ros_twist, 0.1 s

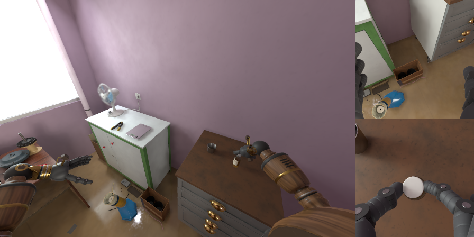R 598 -587 130, 55 -17 -81, -30 -95 0, 23, tips 0 -23 145, 23 84 142, 0 17 146, -23 84 142. L 663 335 196, 29 -76 -58, -95 -30 -8, 126, tips 0 76 145, 23 -74 147, 0 -74 147, -23 -74 147. Head -15 32. Camera 139 -23 777, 82 -22 -52, -26 -97 0

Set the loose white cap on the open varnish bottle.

right_twist: {linear: {x: 0.001, y: 0.008, z: -0.005}, angular: {x: 0.00, y: 0.00, z: 0.00}}
right_gripper: {position: 0.008}
right_thumb: {thumb_x: 0.000, thumb_y: 0.000, thumb_z: 0.000}
right_index: {index_x: 0.000, index_y: 0.000, index_z: 0.000}
right_middle: {middle_x: 0.000, middle_y: 0.000, middle_z: 0.000}
right_ring: {ring_x: 0.000, ring_y: 0.000, ring_z: 0.000}
left_twist: {linear: {x: -0.006, y: 0.005, z: 0.000}, angular: {x: 0.00, y: 0.00, z: 0.00}}
left_gripper: {position: 0.126}
left_thumb: {thumb_x: 0.000, thumb_y: 0.000, thumb_z: 0.000}
left_index: {index_x: 0.000, index_y: 0.000, index_z: 0.000}
left_middle: {middle_x: 0.000, middle_y: 0.000, middle_z: 0.000}
left_ring: {ring_x: 0.000, ring_y: 0.000, ring_z: 0.000}
head: {pan: 0.00, tilt: 0.00}
